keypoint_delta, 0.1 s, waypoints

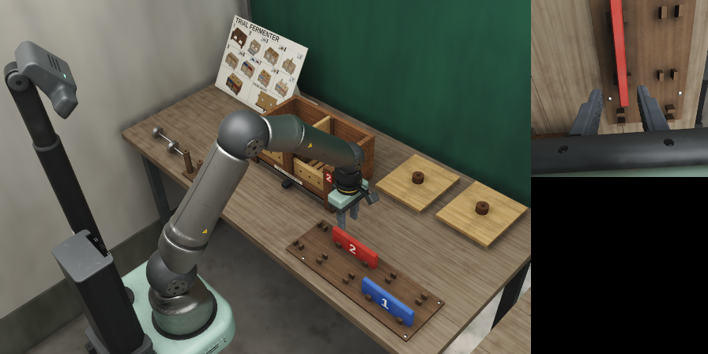R 130 1114 1061, 0 100 1, -75 0 -67, 39. Base. Camera 1234, -6 66 75, 100 9 0

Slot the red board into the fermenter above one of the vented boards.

R507508488500499500500499500 B500500500
